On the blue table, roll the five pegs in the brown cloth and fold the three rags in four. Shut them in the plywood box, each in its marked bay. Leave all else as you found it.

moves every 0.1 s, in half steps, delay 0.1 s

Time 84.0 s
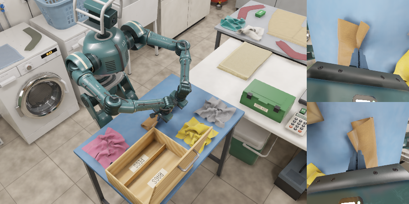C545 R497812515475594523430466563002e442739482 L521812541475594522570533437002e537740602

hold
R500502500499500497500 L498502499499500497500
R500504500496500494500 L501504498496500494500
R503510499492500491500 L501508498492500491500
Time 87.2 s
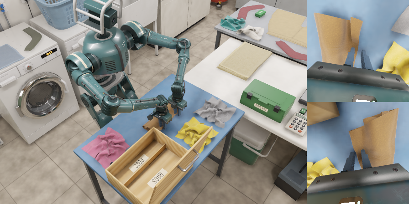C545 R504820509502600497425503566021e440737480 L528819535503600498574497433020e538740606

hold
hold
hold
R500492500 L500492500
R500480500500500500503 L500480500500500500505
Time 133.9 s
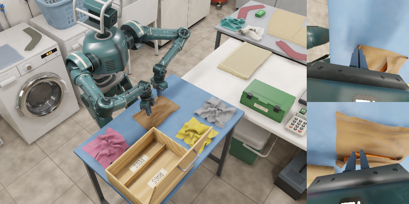C545 R483809528509599493530504595016e433735474 L499817578499600501575501433002e540739637

R500500523499464502500
R500502525499464504500
R498502525497464503505
R499502523497464503500
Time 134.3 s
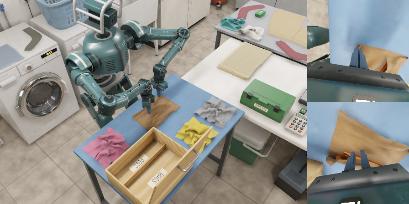C545 R483809533509599495505505600020e436734477 L499817578499600501575501433002e540739637

R500502523499464504503
R500502523499466504500
R500502525499464504503
R500500523499464504500e518490515
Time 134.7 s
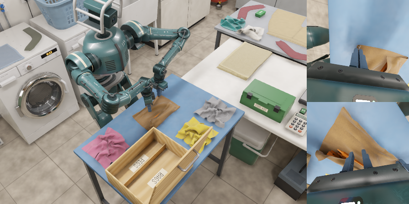C545 R483810538508600495479506598027e440734480 L499817578499600501575501433002e540739637

R500500523499464504500
R500500523499464502500
R500502525499464502505
R500502523499464504500
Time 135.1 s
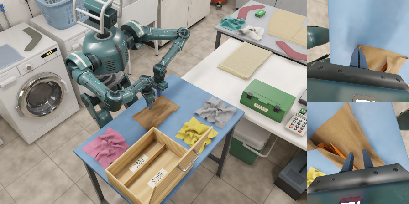C545 R483810543507600496454506589031e443733483 L499817578499600501575501433002e540739637

R500502523499466504503
R499504523499466504500
R499508523499468504500
R498518518499474502500
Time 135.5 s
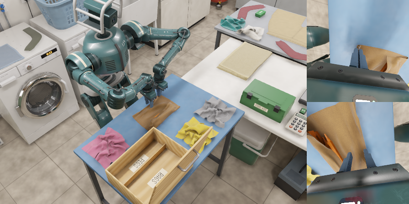C545 R483811548504600497433505574035e447733486 L499817578499600501575501433002e540739637

R497528514499482502500
R497530508
R496524505500498500500e506508508
R497514503
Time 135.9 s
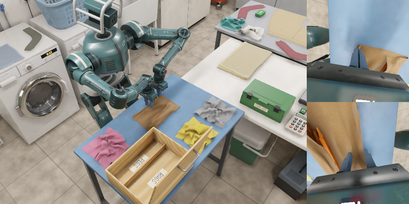C545 R482816551503600497425505567035e449736489 L499817578499600501575501433002e540739637

R500504500
hold
hold
R500504500
R500506500
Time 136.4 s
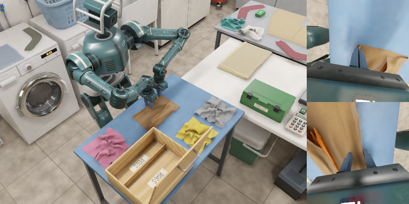C545 R482817551504600497425505566035e449736489 L499817578499600501575501433002e540739637

R497508503
R494506506
R490504509
R487502513
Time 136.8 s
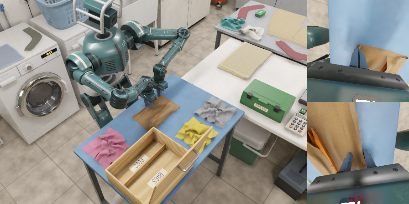C545 R482818551504600497425505566035e449737490 L499817578499600501575501433002e540739637

R485502514
R485500514
R485500514
R485500514
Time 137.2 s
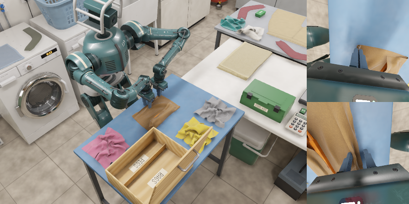C545 R479819554504600497425505567035e450737491 L499817578499600501575501433002e540739637

R488500511
R491500508
R494500504
hold
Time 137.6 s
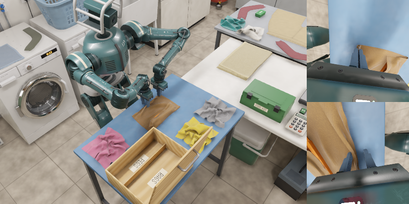C545 R476819556504600497426505567035e450738491 L499817578499600501575501433002e540739637

hold
hold
R497500503
R494500506
R488500511
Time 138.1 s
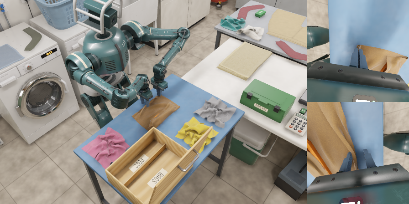C545 R476819557504600497425505566035e450738492 L499817578499600501575501433002e540739637

R487500513498500499500
R485498512
R484498509
R484500503
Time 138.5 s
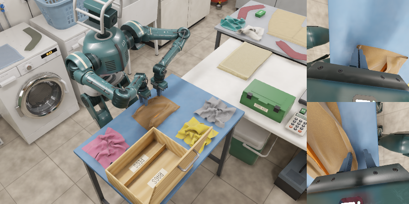C545 R473818559504600496425506566035e451739493 L499817578499600501575501433002e540739637

R485502495
R483502488
R484500484
R486500485
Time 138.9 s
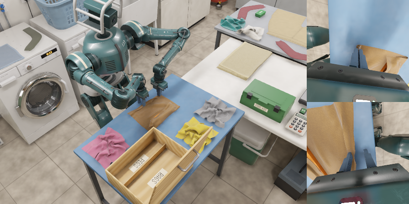C545 R469819558504600496425506566035e450739492 L499817578499600501575501433002e540739637

R486500485
R484502484
R484502484
R487502487
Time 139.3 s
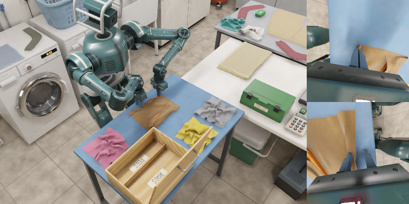C545 R466819555504600496425506566035e448738488 L499817578499600501575501433002e540739637

R492500491
R495500496
R498500499
hold
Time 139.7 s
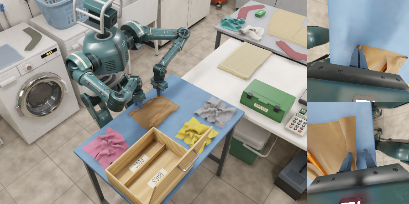C545 R465819553504600496425506566035e446738486 L499817578499600501575501433002e540739637

hold
R500494500e504486501
R499486497e501484498
R493480489
R489478482502500501497
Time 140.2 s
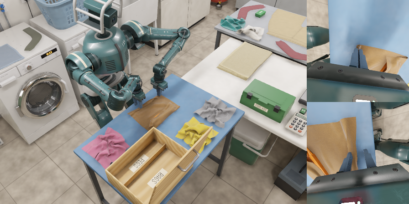C545 R465817553504600496425506566035e446736486 L499817578499600501575501433002e540739637

R485484470503500503500
R479492461
R477498456503500503500
R477500456503500503500
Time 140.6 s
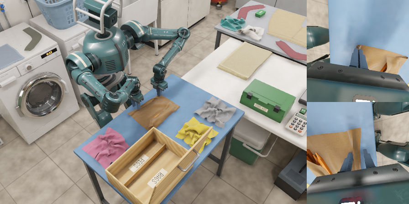C545 R461814546503600498425504566032e441733481 L499817578499600501575501433002e540739637

R479500457
R479500461503500503497
R485500470
R490500480501500503500
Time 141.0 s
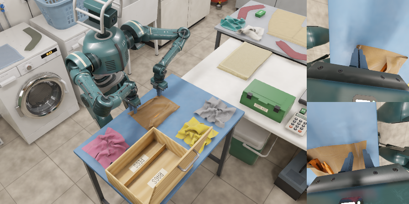C545 R457814538500600500425500567029e432731473 L499817578499600501575501433002e540739637

R497500490
hold
R500500500
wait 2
R500502500
R499504502500500500505
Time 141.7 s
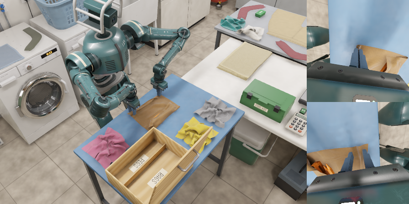C545 R456814536500600500425500567029e429731471 L499817578499600501575501433002e540739637

R497508503
R497510503498500499504
R497510503
R497510503
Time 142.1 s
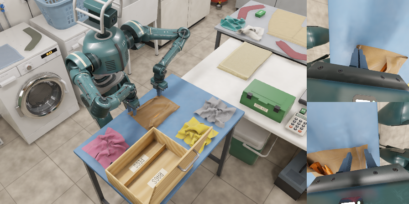C545 R456816536500600500425500567037e429732472 L499817578499600501575501433002e540739637

R497510501
R497510501
R498510499
R500508500
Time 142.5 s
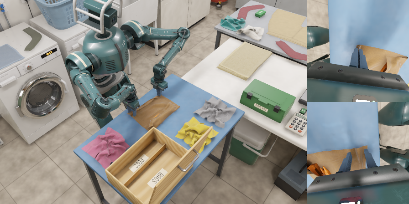C545 R455818536500600499425500567037e430733472 L499817578499600501575501433002e540739637

R500506500
R500504500
R500502500
hold
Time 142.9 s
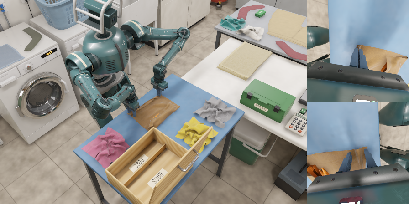C545 R455819537500600500425500567037e430734472 L499817578499600501575501433002e540739637

hold
R500502500
R500504500
R500504500
R500506500
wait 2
R503504499500502500492
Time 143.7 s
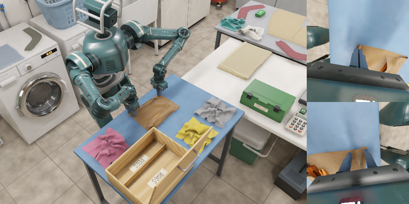C545 R455819537500600499425500567037e430735472 L499817578499600501575501433002e540739637

R503504497
R506504496500500500490
R504506495500500500494
R506506494500500500490
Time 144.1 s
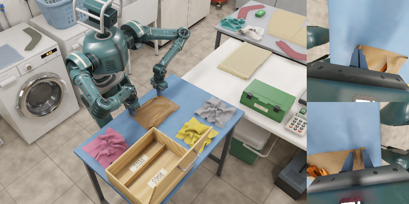C545 R456819536500600499426500567024e430735472 L499817578499600501575501433002e540739637

R506504494
R506504494500500500494
R504504493
R504504493500500500496
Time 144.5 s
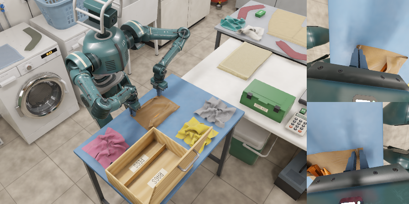C545 R457819535500600500426500567011e430734472 L499817578499600501575501433002e540739637

R504506493
R506506494
R507504492
hold
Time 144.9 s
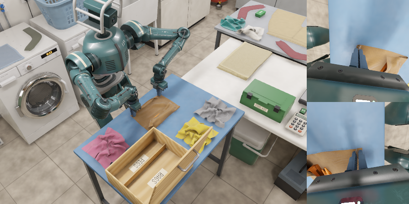C545 R458819535500600500425500567007e429734472 L499817578499600500575501433002e540739637

hold
R501506496
hold
hold
R501504498
hold
R501506498
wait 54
R500500500
hold
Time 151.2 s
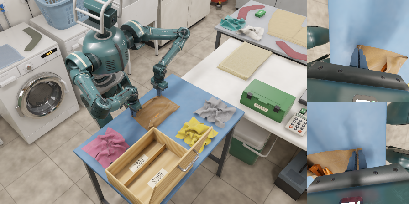C545 R458819534500600500425500567007e429734472 L499817578499600501575501433002e540739637

hold
R500502500500500500495
R500500500
hold
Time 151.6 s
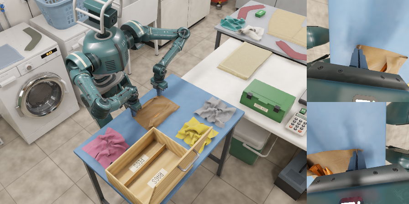C545 R458819534500600500426500567002e429734472 L499817578499600501575501433002e540739637

hold
hold
R500500500500500500510
R500500500500500500509
hold
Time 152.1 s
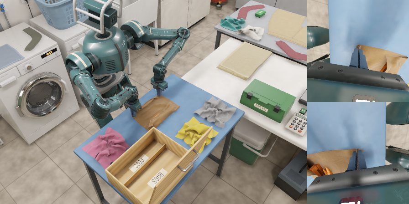C545 R458819534500600500426500567009e429734472 L499817578499600501575501433002e540739637

hold
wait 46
R500500500500500500494
R500500500500500500494
hold
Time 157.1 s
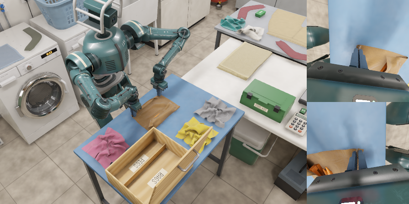C545 R458819534500600500426500567003e429734472 L499817578499600501575501433002e540739637

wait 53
R501496496 L501494498
R504490495 L503486497
R506474494 L506476496499498497500
R507460492 L508468494
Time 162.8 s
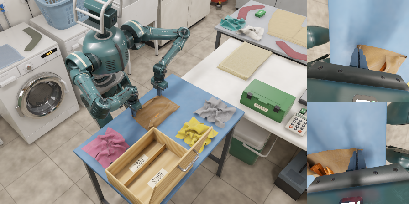C545 R458818534500600500426500567003e429733472 L499815578499600500575501433002e540738637

R512452489502500501500 L512460489
R515450486504500501500 L513458486
R518452483503500503500 L517458482
R521454482504500506500 L521460482
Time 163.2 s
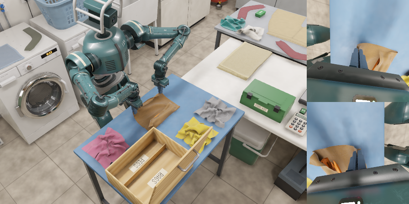C545 R461809531499600501426499567003e427727470 L502808576500600500575500434002e540734637

R524458479504500506500 L524462479
R527462476505500504500 L527466477
R531466472506500506500 L528468474
R531470471506500506500e492482497 L529472472
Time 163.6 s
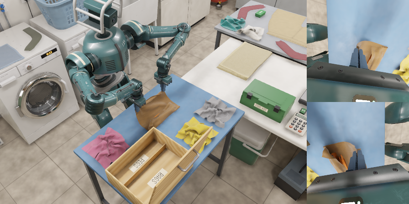C545 R466800527496600504426494567003e424722468 L506800571500600500575500434002e541730637

R536472470506500506500 L531476471
R534478467506500506500 L533480471e503484486
R534484467504500506500 L533486471
R534488469504500506500 L531490471
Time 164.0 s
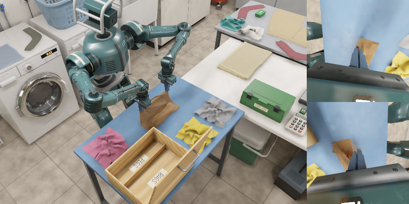C545 R472795521491599508426487566003e423719468 L513795566500600500575500434002e541728634

R527492477505500504500 L524494479
R518496485 L515496486
R507498492 L506498494
hold
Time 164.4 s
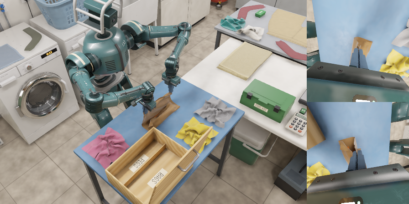C545 R478793516488599512427483566003e424720469 L518793561500600500575500434002e541727631

R500500500499500502500
L500500500
hold
hold
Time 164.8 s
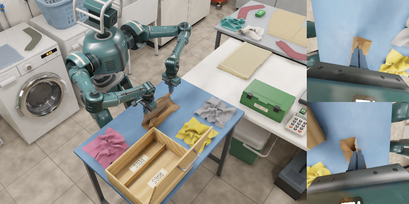C545 R478793515487598511427483566003e425720469 L518793561500600500575500434002e541727631

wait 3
R505498498502500501500 L506494496
R509494492503500503500 L510490491500502500500
R517490487506500506500 L518484483
R524490481508498509500 L526484479
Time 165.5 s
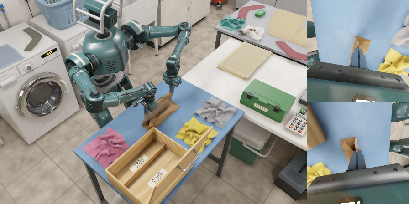C545 R480792514486598513427481566003e425720469 L520792559500600500575500433002e541726631

R529498476509498510500 L531490472
R531506471509500510500 L534502467
R534514469508500509500e526510515 L534512467
R533518471508500507500 L534518467
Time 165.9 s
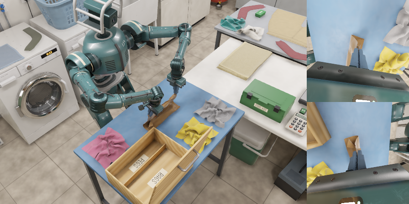C545 R486792509479596519429471564003e429723471 L526791554500600500575500433002e542726627

R532524473508500507500 L533526471
R528530474508500509500 L531530472
R527534476508500509500 L528534474
R527534477506500508500 L525538475e498510474
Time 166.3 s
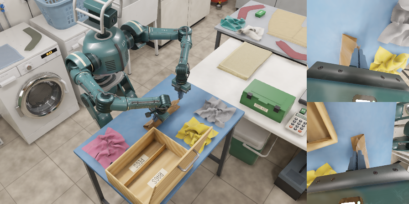C545 R492797504472593525430463562003e435727475 L533796548500600500574500433002e542728622

R522538478506500506500 L522542480
R519542481506500506500 L521544482
R515544486506500506500 L515546486
R511546491506500506500 L512548489
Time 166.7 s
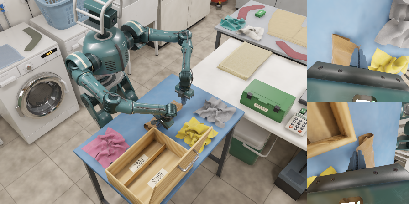C545 R496805500467590530433456559003e441735481 L538805543500600500575500433002e541731617

R506546496504500506500 L506548494
R501544498504500506500 L501546498
R500534500 L499536502
R500524500 L499522502
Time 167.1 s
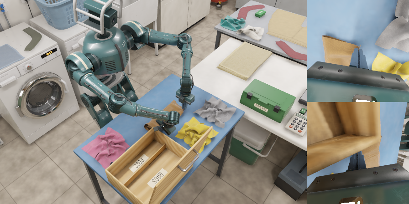C545 R497815499463587533435450558003e446742488 L539814543500600500574500433002e540736614

R500510500 L498510499
hold
L500500500
hold
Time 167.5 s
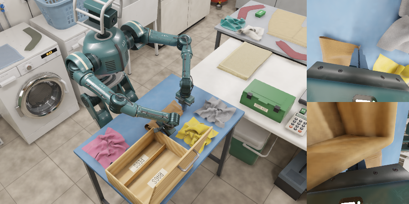C545 R497817499463587533435451558003e447744489 L538817543500600500574500433002e540738614

R500500500501500503505 L500500500500500500510
R501500498 L500500500500500500505
R501500498500500500507 L503502499500500500506
R503500499500500500500
R503500499500500500506 L501502498499500502508
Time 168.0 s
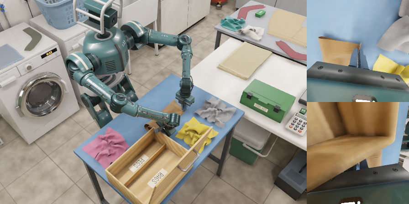C545 R497817499463586533435450557012e448744490 L539817543500600500575500433008e540738614

R503500499 L501502498
R504498495500500500503 L503502497500500500504
R506496494498500499500 L504500495
R508496494498500499504 L506496496500500500503
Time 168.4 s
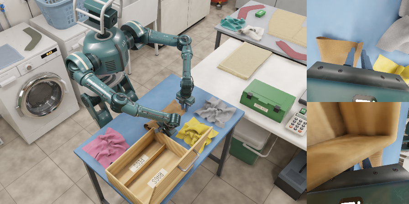C545 R498816498462586533435450557021e448745491 L539817542500600500575500433020e540738613

R506490494497500497500e501484496 L505488498
R506482496496500494503 L503480497500500500504
R502470494491502490500 L503470499
R501466496491502489500 L502462501500500500503
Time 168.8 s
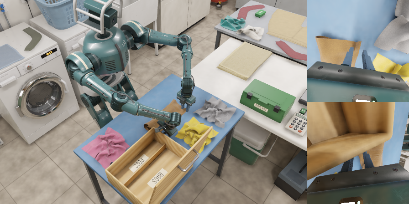C545 R499814497464588531434452558028e449742490 L540815541500600500575500433027e540737613

R501466496491500490500 L502462501
R501472498492500493500 L502470501
R500484500 L500484500
R500494500 L500494500
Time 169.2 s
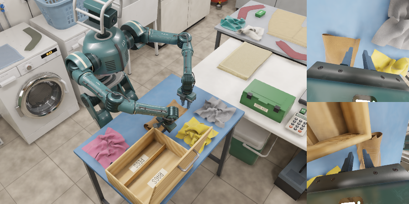C545 R500808496471592525432461562028e444736483 L540808541500600500575500433030e541734614

hold
hold
R492500504497498497508 L496500507500500500506e501490503
R484498509494498492526 L487498513500500500524e502488511
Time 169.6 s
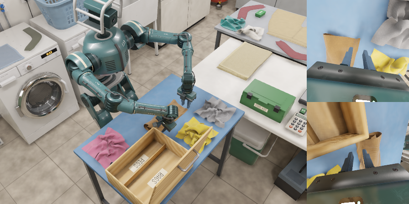C545 R500807496471592525432462562028e443735483 L540807541500600500575500433030e541734614

R471496517490500486500 L477494524
R460494524485500482535 L466494533500500500530
R454492529482500479500 L462494538
R453492533480500478534e451462464 L459494539500500500530
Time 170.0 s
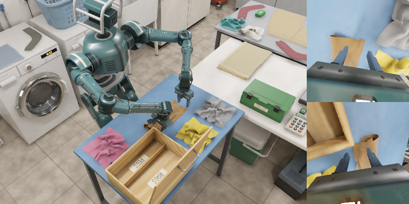C545 R494806500480596518428473564057e435731475 L536806546500600500575500433062e541732619

R453492533482500479500e458460475 L461494540
R454492529483500482523e463468479 L464492536500500500518
R464494524488500485500 L472494526
R477496518493500489500 L482496515
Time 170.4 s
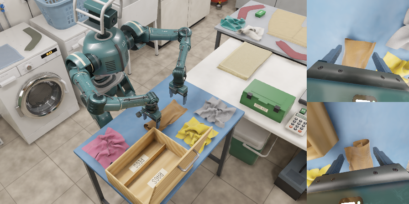C545 R485805505495600504425494566093e425723469 L528805554500600500575500433098e542731626

L490504509502500501500
hold
hold
hold
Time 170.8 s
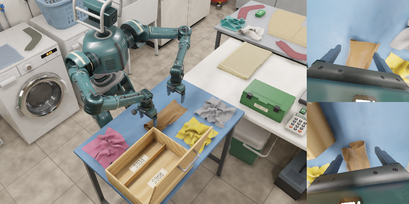C545 R482804508501600501425500567098e423722468 L525804556500600500575500433098e541730627

R500512500497498501495 L500512500500500500497e500514500
R500528500497500501488 L498526499500500500492
R503542499 L496542499
R504544499500500500497 L497544497
